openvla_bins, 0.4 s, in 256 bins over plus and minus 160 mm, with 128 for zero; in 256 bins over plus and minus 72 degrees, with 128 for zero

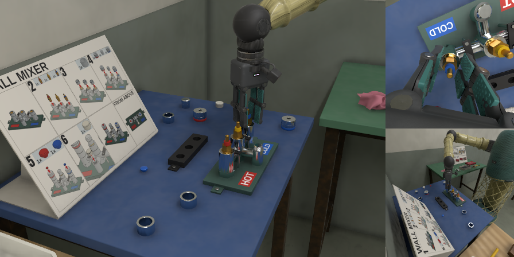R 138 -32 1048, 2 89 45, -89 23 -41, 31. Camera 1390, -1 -89 -45

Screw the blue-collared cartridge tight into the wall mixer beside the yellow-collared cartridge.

128 128 128 127 57 92 71
